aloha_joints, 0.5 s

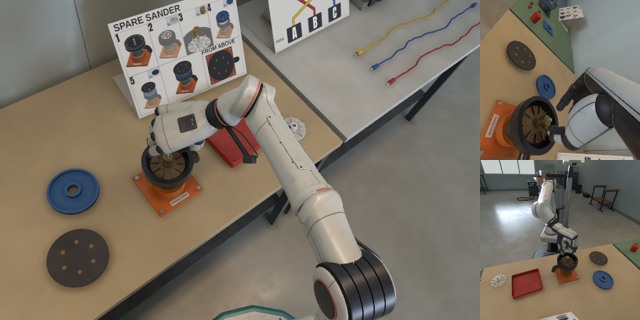R joints -6 11 92 25 79 -133, 618 217 206, 31 13 -94, -10 99 10, 20, tips 21 37 176, 22 96 178, 9 62 104, -14 57 93, -30 56 84. Torso joints 364. Camera 96 302 1093, 45 -25 -86, -24 -96 15
[-0.102, 0.186, 1.598, 0.441, 1.370, -2.327, 0.15, 0.021, 0.037, 0.176, 0.022, 0.096, 0.178, 0.009, 0.062, 0.104, -0.014, 0.057, 0.093, -0.030, 0.056, 0.084, 0.364]

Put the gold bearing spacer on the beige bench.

[-0.106, 0.200, 1.600, 0.440, 1.358, -2.323, 0.17, 0.021, 0.036, 0.177, 0.021, 0.097, 0.178, 0.009, 0.062, 0.105, -0.014, 0.057, 0.094, -0.029, 0.056, 0.085, 0.364]
